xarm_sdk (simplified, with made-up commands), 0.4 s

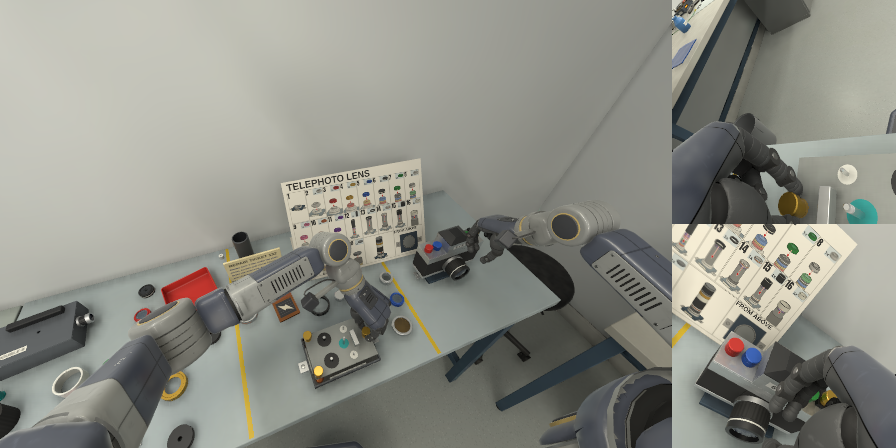R 484 -398 191, 0 0 -100, 99 17 0, 21, tips 14 29 124, 23 64 125, 7 65 125, -10 40 66, -21 39 60. L 375 -111 75, 0 0 -100, 68 74 0, 5, tips 8 -31 126, 24 -58 127, 6 -45 71, -10 -42 63, -21 -40 57. Base. Camera 114 -11 702, 70 -8 -71, -11 -99 0
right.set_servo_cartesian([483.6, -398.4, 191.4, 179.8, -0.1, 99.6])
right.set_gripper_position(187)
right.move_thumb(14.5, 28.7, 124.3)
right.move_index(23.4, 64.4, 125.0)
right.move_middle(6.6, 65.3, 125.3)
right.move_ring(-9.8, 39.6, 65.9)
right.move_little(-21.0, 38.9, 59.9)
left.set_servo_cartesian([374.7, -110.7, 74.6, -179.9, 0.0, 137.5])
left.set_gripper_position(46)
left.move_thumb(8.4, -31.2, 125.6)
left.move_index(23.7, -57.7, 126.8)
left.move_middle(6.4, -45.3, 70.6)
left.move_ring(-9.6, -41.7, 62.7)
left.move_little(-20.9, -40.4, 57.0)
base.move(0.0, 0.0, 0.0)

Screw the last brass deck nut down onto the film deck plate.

right.set_servo_cartesian([483.8, -398.8, 191.1, 179.8, -0.1, 99.6])
right.move_thumb(14.6, 28.8, 124.3)
right.move_index(23.4, 64.8, 125.6)
right.move_middle(6.6, 65.1, 125.3)
right.move_ring(-9.9, 40.0, 65.4)
right.move_little(-21.2, 39.7, 59.3)
left.set_servo_cartesian([374.9, -111.5, 74.2, -179.9, 0.0, 137.4])
left.set_gripper_position(24)
left.move_thumb(0.7, -32.7, 124.6)
left.move_index(30.5, -57.3, 125.8)
left.move_middle(6.3, -45.3, 69.8)
left.move_ring(-9.7, -41.7, 62.6)
left.move_little(-21.0, -40.4, 56.7)
base.move(0.1, 0.0, 0.0)
